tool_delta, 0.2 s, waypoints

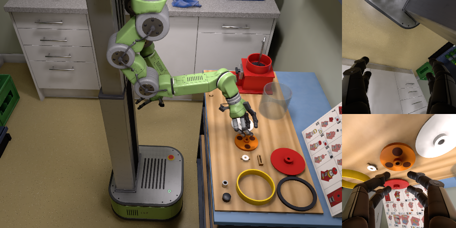R 345 997 929, 49 82 -30, 52 0 86, 36, tips 18 -26 147, 18 26 147, -18 26 147, -18 -26 146. L -119 1327 1449, -43 87 26, -82 -25 -51, 126, tips 18 74 147, 18 -74 147, -18 -74 147, -18 74 147. Base. Camera 1939, 1 70 71, 100 -1 0

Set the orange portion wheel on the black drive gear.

R512498528500500500501t500500500i500500500m500500500r500500500 L500500499500499499500 B500500500
